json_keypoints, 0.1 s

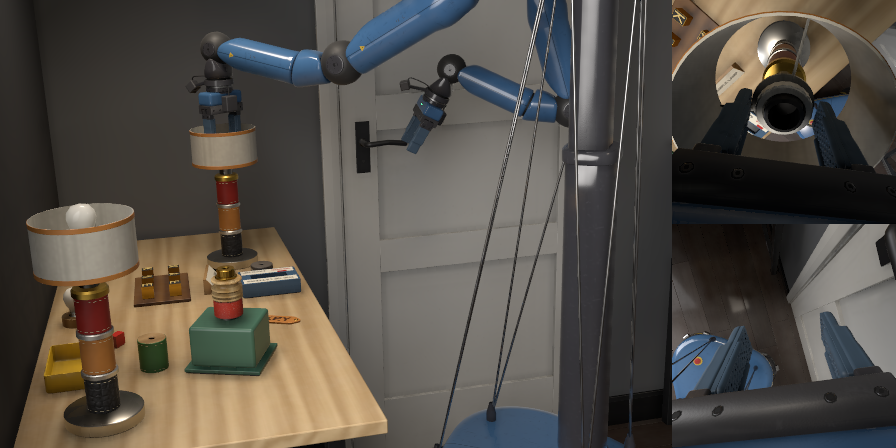R 374 -164 244, 49 9 -87, 49 -85 19, 68. L 710 230 305, 0 0 -100, -37 -93 0, 61. Base. Camera -395 2027 659, 40 -88 -26, -91 -40 -4
{"right": {"points": [315.4, -174.9, 348.2, 352.8, -126.9, 235.9, 395.7, -201.6, 252.5]}, "left": {"points": [710.4, 229.8, 424.7, 695.5, 192.3, 304.7, 725.5, 267.2, 304.7]}, "base": [0.0, 0.0, 0.000]}

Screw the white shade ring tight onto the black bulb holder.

{"right": {"points": [315.4, -174.7, 348.2, 352.6, -126.5, 235.8, 395.9, -201.7, 252.6]}, "left": {"points": [710.5, 229.8, 425.1, 702.4, 190.2, 305.2, 718.8, 269.2, 305.1]}}
